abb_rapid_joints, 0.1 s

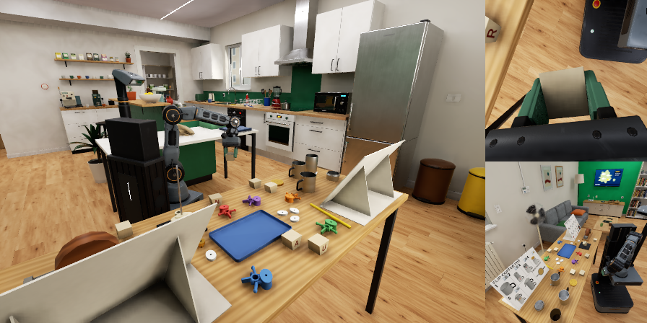R joints 42 -2 109 -20 86 -53, 253 -260 910, -38 -12 -92, -27 96 -1, 45. Torso joints 269. Base. Camera -813 -901 1286, 84 44 -32, 47 -89 0
MoveAbsJ [41.8,-2.2,109.5,-20.3,85.6,-53.4], vmax, fine, tool0;
g_MoveTo 44.6;
Set_torso [269.0];
Set_base [0.0,0.0,0.0];

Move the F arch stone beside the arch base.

MoveAbsJ [41.9,-2.3,109.5,-20.2,85.6,-53.6], vmax, fine, tool0;
g_MoveTo 33.0;
Set_base [-5.6,0.0,-0.3];
